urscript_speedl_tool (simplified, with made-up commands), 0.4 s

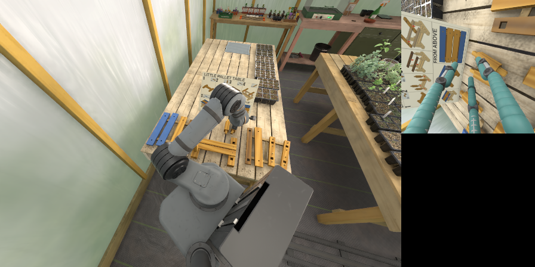R 255 716 651, 21 73 65, 65 39 -65, 54. Base. Camera 834, 0 81 58, 100 0 0

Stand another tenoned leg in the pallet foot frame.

speedl(in_tool([-0.016, 0.033, 0.076, -0.12, 0.22, 0.08]), a=5)
rq_move(147)
set_base([0.000, 0.000, 0.000])
